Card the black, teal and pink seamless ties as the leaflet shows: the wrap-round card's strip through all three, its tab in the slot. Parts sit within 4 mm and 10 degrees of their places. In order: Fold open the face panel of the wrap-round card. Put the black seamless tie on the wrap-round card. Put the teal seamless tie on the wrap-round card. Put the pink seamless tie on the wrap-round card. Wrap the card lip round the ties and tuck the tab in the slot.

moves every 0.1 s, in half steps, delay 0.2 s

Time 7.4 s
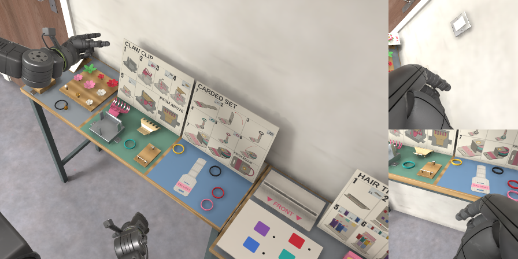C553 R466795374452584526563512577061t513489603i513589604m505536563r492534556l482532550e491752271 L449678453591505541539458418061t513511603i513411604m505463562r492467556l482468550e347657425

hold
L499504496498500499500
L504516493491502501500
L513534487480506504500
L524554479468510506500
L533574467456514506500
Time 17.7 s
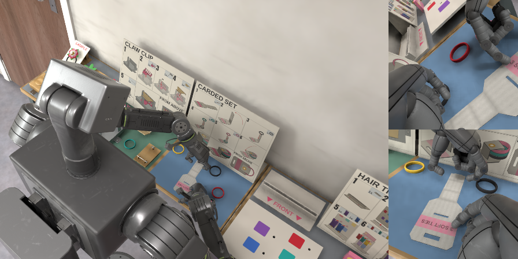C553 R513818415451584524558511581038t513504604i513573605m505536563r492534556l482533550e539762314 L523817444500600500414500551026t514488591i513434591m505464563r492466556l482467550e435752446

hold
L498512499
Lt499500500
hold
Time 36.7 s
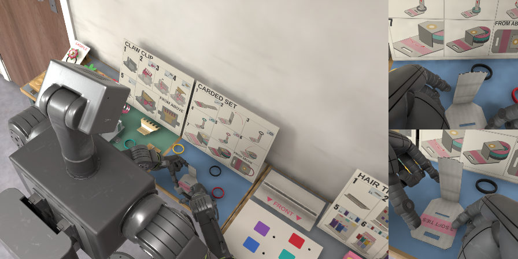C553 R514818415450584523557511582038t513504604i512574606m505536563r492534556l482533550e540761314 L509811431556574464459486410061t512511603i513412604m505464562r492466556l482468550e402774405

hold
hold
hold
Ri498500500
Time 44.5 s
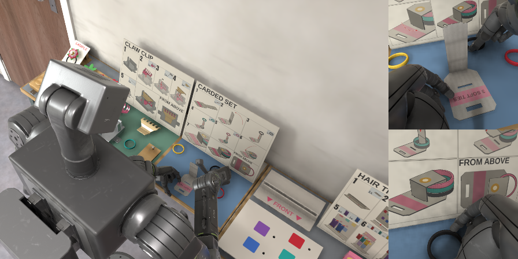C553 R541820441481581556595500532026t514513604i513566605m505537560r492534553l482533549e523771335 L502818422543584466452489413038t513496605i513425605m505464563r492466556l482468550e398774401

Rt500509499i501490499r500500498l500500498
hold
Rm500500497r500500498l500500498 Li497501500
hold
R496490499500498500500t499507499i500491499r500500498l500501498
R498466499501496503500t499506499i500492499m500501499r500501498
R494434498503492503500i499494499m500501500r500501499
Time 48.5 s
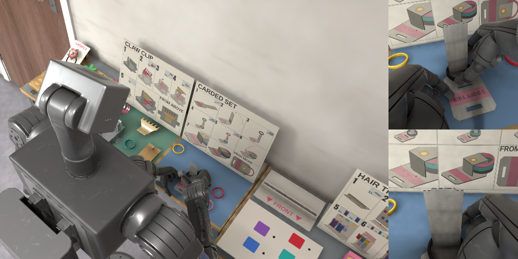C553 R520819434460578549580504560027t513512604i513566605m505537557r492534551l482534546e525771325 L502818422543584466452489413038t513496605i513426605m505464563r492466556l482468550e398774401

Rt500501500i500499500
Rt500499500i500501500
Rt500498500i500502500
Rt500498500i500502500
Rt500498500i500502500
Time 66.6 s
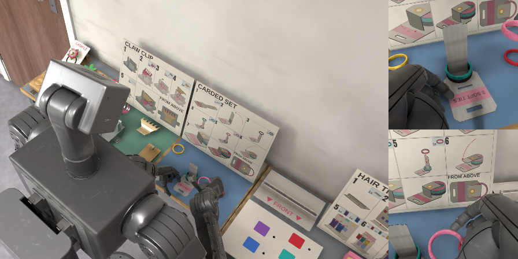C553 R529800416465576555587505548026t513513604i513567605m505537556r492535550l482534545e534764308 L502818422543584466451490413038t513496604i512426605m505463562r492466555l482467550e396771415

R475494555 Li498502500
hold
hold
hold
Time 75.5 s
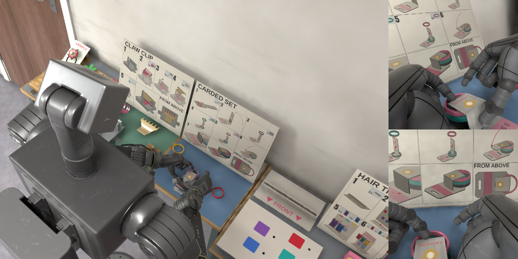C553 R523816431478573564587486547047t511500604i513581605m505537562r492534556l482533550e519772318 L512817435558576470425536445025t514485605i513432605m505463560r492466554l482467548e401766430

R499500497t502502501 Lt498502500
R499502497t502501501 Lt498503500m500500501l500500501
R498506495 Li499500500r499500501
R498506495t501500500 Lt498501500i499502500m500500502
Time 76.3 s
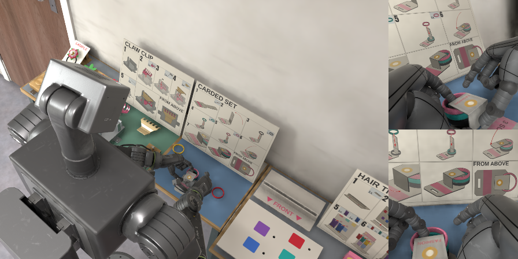C553 R523817430478573564587486547046t513500605i513581605m505537562r492534556l482533550e518772318 L513817435558576470425536445023t514484605i512434605m505463560r491466553l482467548e401766430

Rt499499500
R499500497 Lm500500501
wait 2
Rt499499499
Rt498499499
R499500497
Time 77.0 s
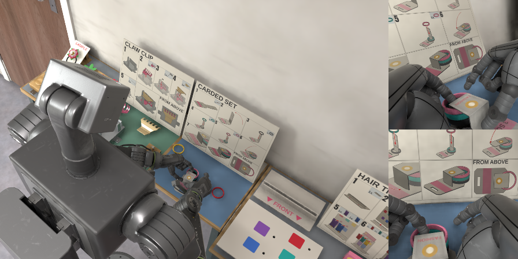C553 R522818430478573564587486547048t514499605i513581605m505537562r492534556l482533550e518773318 L513817435558576470425536445023t514484604i512434605m505463561r491466554l482467549e401766430

hold
Rt498499500
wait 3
R496490494t497498500
R493478489
R493460489
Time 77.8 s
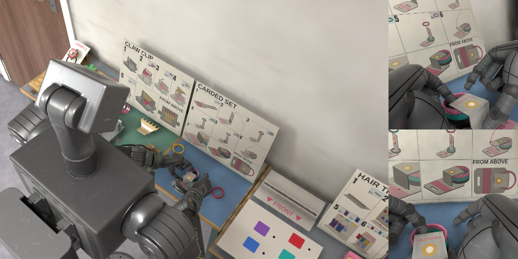C553 R522818430478573564587486547048t513498604i513581605m505537562r492534556l482533550e518773317 L513817435558576470425536445023t514484604i512434605m505463561r491466554l482467549e401766430

R498450495t501501500
R507454511
R515468524e524494521
R516488529e520496528
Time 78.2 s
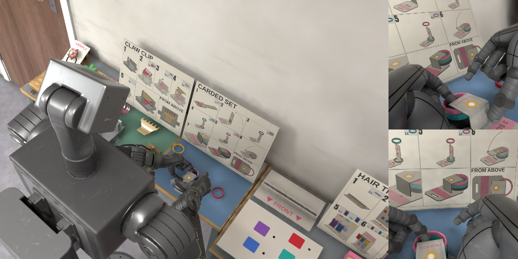C553 R521812428478573564587486547049t511497604i513581605m505537562r492534556l482533550e519772315 L513817435558576470425536445023t514484604i512434605m505463561r491466554l482467549e401766430

R515502524t501500500
R508512513
R504514506
R500512500
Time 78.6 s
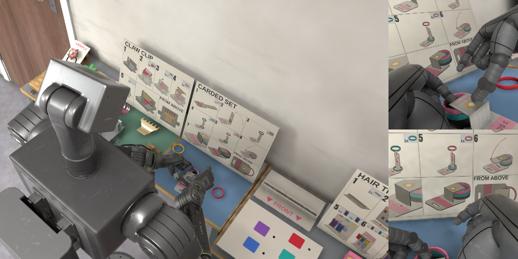C553 R524810433478573564587486547048t512498604i513581605m505537562r492534556l482533550e522771319 L513817435558576470425536445023t514484604i512434605m505463561r491466554l482467549e401766430

hold
hold
Rt498500500
Rt497500500
hold
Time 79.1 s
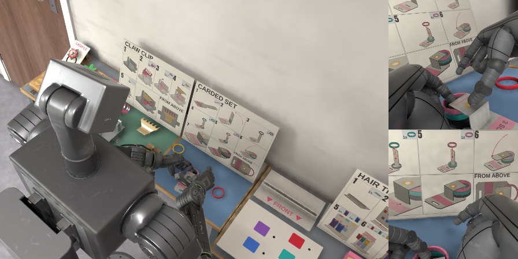C553 R524812433477573564587486547048t515498605i513581605m505537562r492534556l482533550e522771320 L513817434558576470425536445023t514484604i512434605m505463561r491466554l482467549e401766430

R498496499500498500500t496500500
R497482501496494501500
R497478503490484503500
R494482504483474507500t499500500
R494492504476464509500t501500500
R492498506473460510500
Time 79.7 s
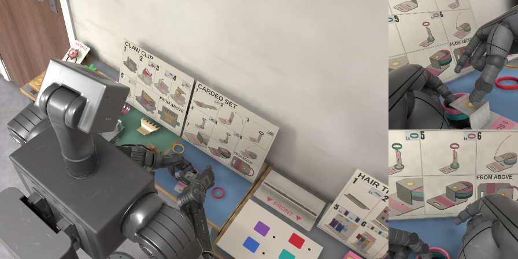C553 R524810434475574562586488550048t511498605i513581605m505537562r492534556l482533550e525770320 L513817435558576470425536445023t514484604i512434605m505463561r491466554l482467549e401766430

R492500506471458511500
R492502506471458511500t501500500
R494500506471458511500
R494502504469458510500
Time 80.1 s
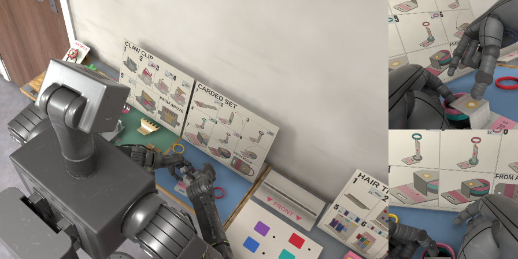C553 R522810434460580545575499567048t512498605i513581605m505537562r492534556l482533550e538764326 L513817435558576470425536445023t514484604i512434605m505463561r491466554l482467549e401766430

R492506504473462510500
R491518501478470507500e536460550
R491522497485482506500e518478534
R490520492492490504500
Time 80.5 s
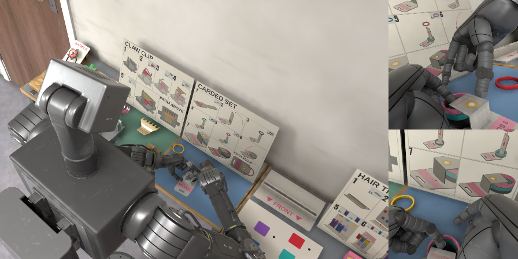C553 R520811435448582522558515580048t513498605i513581605m505537562r492534556l482533550e549755335 L513817435558576470425536445023t514484604i512434605m505463561r491466554l482467549e401766430

R489514488
R490506486
R491502489
hold
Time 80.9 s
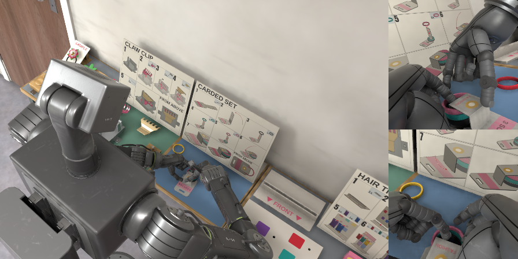C553 R519814434444582513550521584048t513498605i513581605m505537562r492534556l482533550e551753338 L513817435558576470425536445023t514484604i512434605m505463561r491466554l482467549e400766430

hold
R499500497
hold
hold
R504486501 L492488504
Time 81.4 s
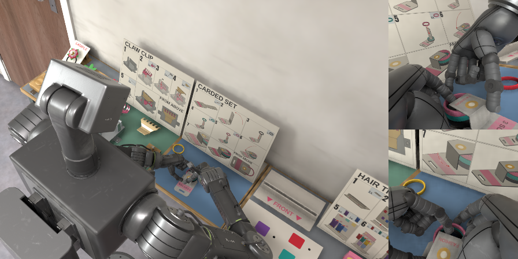C553 R518814432444582512550522584048t513498605i513581605m505537562r492534556l482533550e551753337 L513817435558576470425536445023t514484604i512434605m505463561r491466554l482467549e400766430

R511472499501500498500t500497500i500503500 L484476509
R520452477506504496500t500495500i500505500 L464464519
R526438448513506492500 L447458524499496502500t500503500i500498500m500500501r500500501l501500501
R531432416521510488500 L445458513493486508500t500508500i500492500
R529434396524512485500 L455458495487474514500t500513500i500487500e451490483
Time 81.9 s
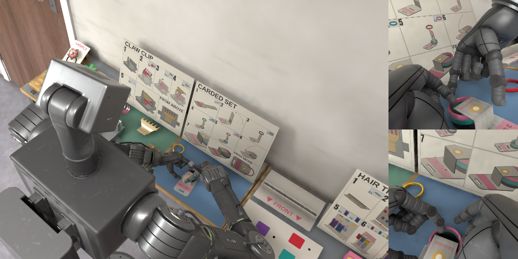C553 R519811432445582513551521584053t512495605i513584605m505537562r492534556l482533550e553752336 L511815436558576470425536445025t513487605i512434605m505463561r491466554l482467549e398764431

R526444401524510487500 L463460483482466517500t500517500i500483500e461504465
R520456418519508488500 L472460478481462519500t500514500e473512457
R511474449 L472462478480462521500i500493499e480516453
R505486474 L474462478480462521500e489518452
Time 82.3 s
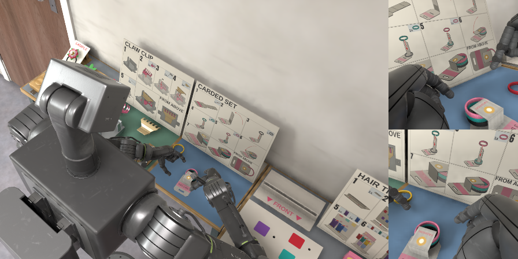C553 R524801418452584526557507582055t512493604i513584605m505537562r492534556l482533550e555748317 L503808437556578472429528435044t512499605i512421606m505463562r491466555l482467550e389762430

L474464478480462521500e495518454
L474466478480462521500
L477470480483468518500
L481476483487474514500
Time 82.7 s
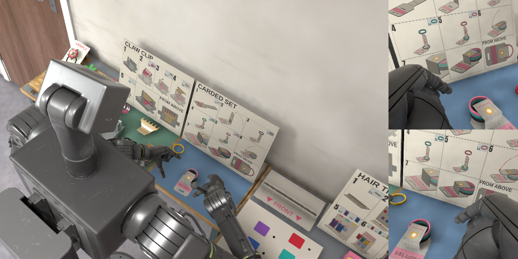C553 R526797412456584531558501581055t512493604i513584605m505537562r492534556l482533550e555745309 L498802434553581475442513419054t512507604i512416605m505463562r491466555l482467550e386764423

L489484490
L494492494496492505500
hold
hold
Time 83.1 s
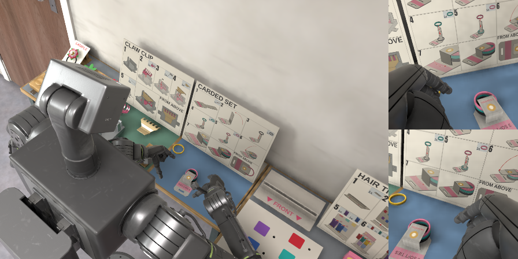C553 R526797412455584531558501581055t512493604i513584605m505537562r492534556l482533550e555745309 L495798431550584476455501411055t512507604i512416605m505463562r491466555l482467550e387767418

hold
hold
hold
hold
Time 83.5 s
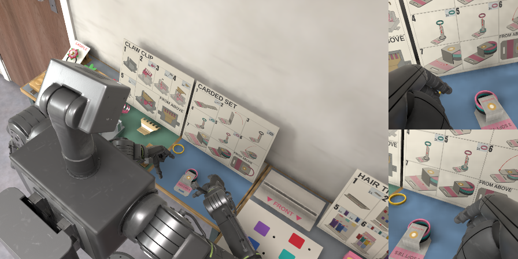C553 R526797412456584531558501581055t512493604i513584605m505537562r492534556l482533550e555745309 L495798431549584476456500410055t512507604i512416605m505463562r491466555l482467550e387767418

hold
hold
hold
hold
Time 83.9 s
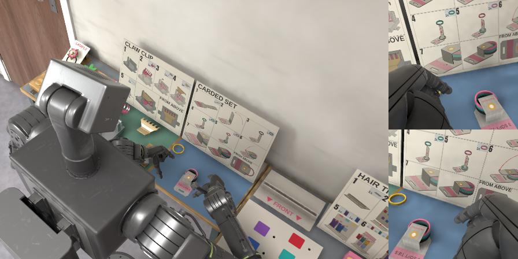C553 R526797412455584531558501581055t512493604i513584605m505537562r492534556l482533550e555745309 L495798431549584476456500410055t512507604i512416605m505463562r491466555l482467550e387767418

hold
hold
hold
hold
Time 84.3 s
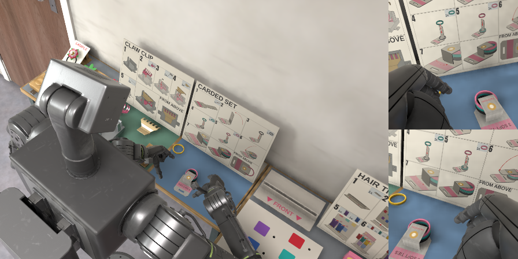C553 R526797412456584531558501581055t512493604i513584605m505537562r492534556l482533550e555745309 L495798431549584476456500410055t512507604i512416605m505463562r491466555l482467550e387767418

done
